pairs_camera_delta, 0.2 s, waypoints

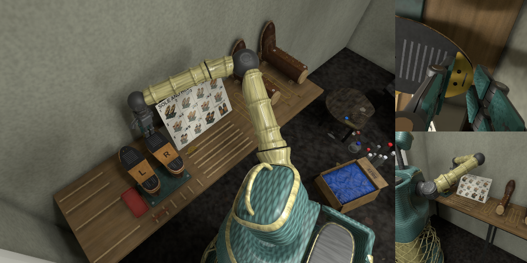R -253 -6 1332, 2 54 84, -64 -64 42, 28. Base. Camera 1299, -3 -54 -84

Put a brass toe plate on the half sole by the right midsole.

position x=+1 y=+0 z=+0 grip=-10 | base forward=+0 left=+0 turn_left=+0.0
